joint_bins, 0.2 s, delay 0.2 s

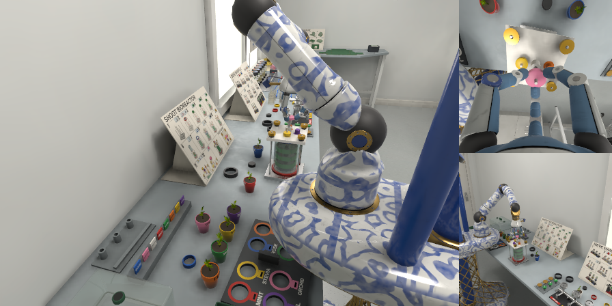R joints -9 46 -87 116 50 70 3, 287 -311 244, 0 0 -100, -21 -98 0, 29, tips 0 -22 146, 20 11 146, -19 11 146. Torso joints 593. Base. Camera 60 607 602, 40 -78 -48, -89 -45 -2

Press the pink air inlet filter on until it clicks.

129 128 129 129 129 127 127 25 128 128 128 128 128 128 128 128 128 128 128 128 128
